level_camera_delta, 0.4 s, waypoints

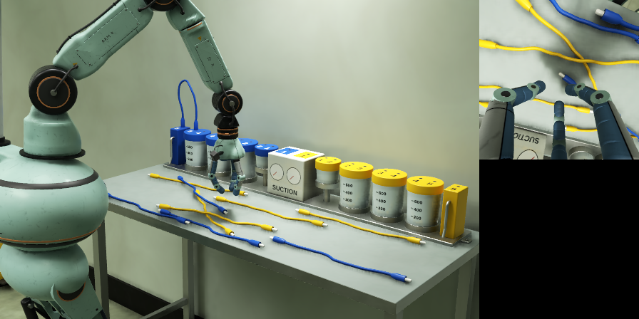R -28 598 1831, 2 100 -4, -60 5 80, 33, tips 0 -33 147, 17 10 147, -18 10 147. Base. Camera 676, 0 27 96, 100 0 0

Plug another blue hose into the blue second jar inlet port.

R495510503501503500499t500500500i499499500m501499500 B500500500
